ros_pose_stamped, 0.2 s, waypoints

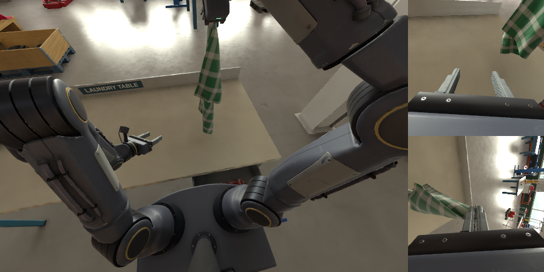R 514 -116 1438, 79 0 -62, 62 1 79, 4. L 442 157 1002, 67 -53 -52, -55 -82 13, 65. Base. Head -12 57. Camera 40 -14 1569, 53 -11 -84, -20 -98 0
right_pose: {position: {x: 0.5142, y: -0.1162, z: 1.4377}, orientation: {x: 0.633, y: 0.640, z: 0.308, w: 0.309}}
right_gripper: {position: 0.0035}
left_pose: {position: {x: 0.4420, y: 0.1574, z: 1.0023}, orientation: {x: 0.842, y: -0.223, z: 0.450, w: 0.197}}
left_gripper: {position: 0.0645}
base: {forward: 0.0000, left: 0.0000, turn_left: 0.000}
head: {pan: -0.202, tilt: 1.002}

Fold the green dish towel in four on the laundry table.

right_pose: {position: {x: 0.5061, y: -0.1154, z: 1.4683}, orientation: {x: 0.622, y: 0.628, z: 0.331, w: 0.331}}
right_gripper: {position: 0.0059}
left_pose: {position: {x: 0.4360, y: 0.1475, z: 1.0030}, orientation: {x: 0.809, y: -0.284, z: 0.470, w: 0.211}}
